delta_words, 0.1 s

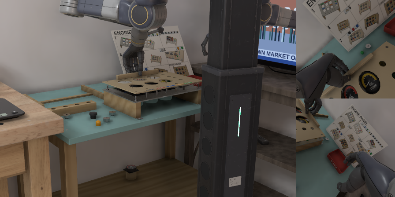R 307 328 1922, 0 100 0, -87 0 50, 62, tips 15 8 124, 24 85 125, 6 85 125, -10 40 66, -21 39 60. L -38 388 1760, 15 97 -17, 51 -22 -83, 6, tips 15 -34 125, 19 -55 126, 4 -54 125, -12 -52 121, -28 -52 110. Base. Camera 500, 0 27 96, 100 -1 0

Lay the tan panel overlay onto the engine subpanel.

R right 0t500500500i500501500m500500500r500501499l500500500 L right 1 down 2 cw 1 close 6t502462480i500521490m501506498r500504498l500500500 B500500500
